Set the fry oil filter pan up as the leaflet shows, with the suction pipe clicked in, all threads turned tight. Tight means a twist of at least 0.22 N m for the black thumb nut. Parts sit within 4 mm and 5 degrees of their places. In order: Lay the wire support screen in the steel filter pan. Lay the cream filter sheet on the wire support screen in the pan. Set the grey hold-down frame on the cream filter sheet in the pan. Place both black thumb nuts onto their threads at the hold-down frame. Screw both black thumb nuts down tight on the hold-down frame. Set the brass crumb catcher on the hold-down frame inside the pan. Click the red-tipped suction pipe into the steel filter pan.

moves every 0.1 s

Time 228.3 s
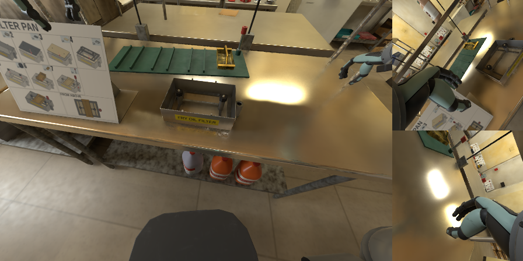C555 R646573362524597504486500599025t512521605i520558605m505558605e630539263 L443521324501600500465500406040t513487605i520434605m505435605e386512262

B509482563
B509481568
B509480570
R499497498500500500500 B509480567
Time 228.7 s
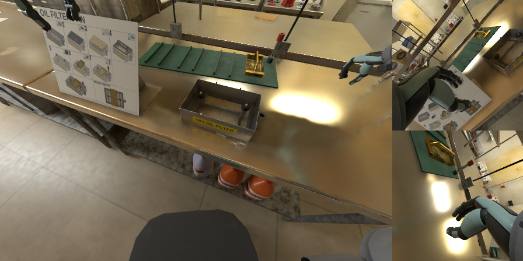C556 R646573362524597504486500599025t512521605i520558605m505558605e630539262 L443521324501600500465500406040t513487605i520434605m505435605e385512262

B509482562
B507485553
B505488541
B504492527
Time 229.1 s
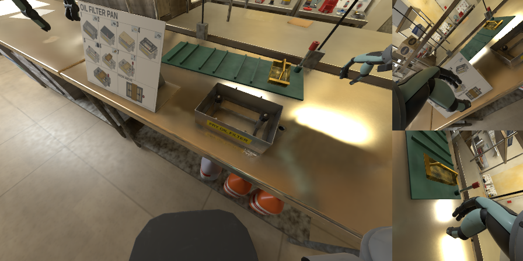C556 R646573361524597503486500599025t512521605i520558605m505558605e630538264 L443521324500600500465500406040t513487605i520434605m505435605e385511260

B502497512
B500498509
B499494519
B499489534
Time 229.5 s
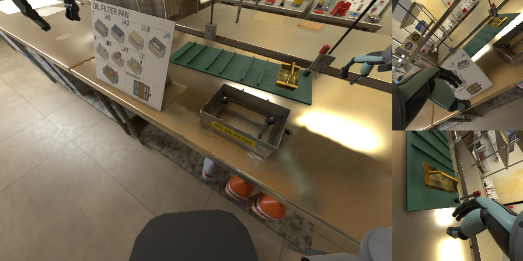C555 R646572362524597504486500599025t512521605i520558605m505558605e631538264 L443521324501600500465500406040t513487605i520434605m505435605e386511261

B499484547
B499481557
B500479565
B500478569
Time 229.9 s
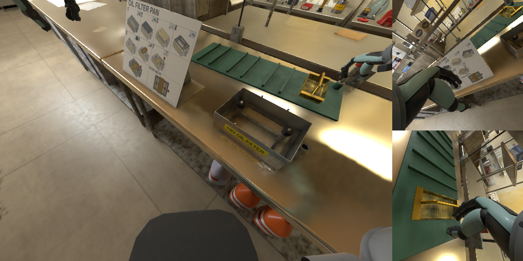C555 R646573362524597504486500599025t512521605i520558605m505558605e630539262 L443521324500600500465500406040t513487605i520434605m505435605e385512263

B500478569
B499479565
B499481558
B500484548
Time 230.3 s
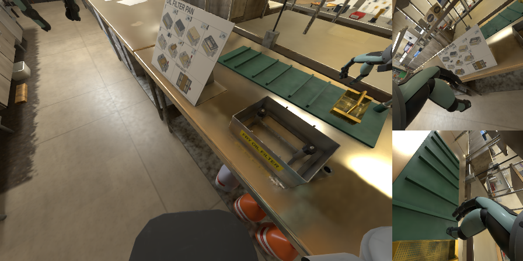C555 R646573362524597503486500599025t512521605i520558605m505558605e630539263 L443521324500600500465500406040t513487605i520434605m505435605e385512262

B500488536
B499493521
hold
hold
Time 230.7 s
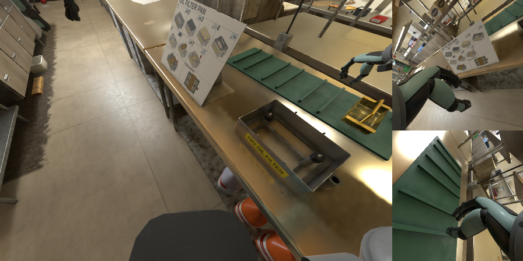C556 R646573362524597503486500599025t512521605i520558605m505558605e629538265 L443521324500600500465500406040t513487605i520434605m505435605e384512259

R498497498
hold
hold
hold
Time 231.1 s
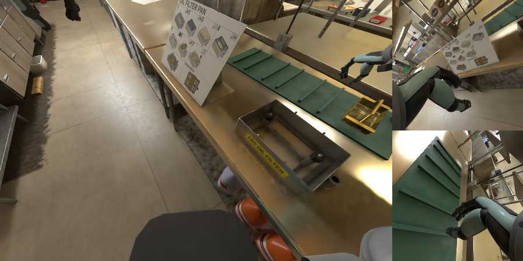C556 R646573362524597503486500599025t512521605i520558605m505558605e630539265 L443521324500600500465500406040t513487605i520434605m505435605e385511259

hold
hold
hold
B502498500
B505495500
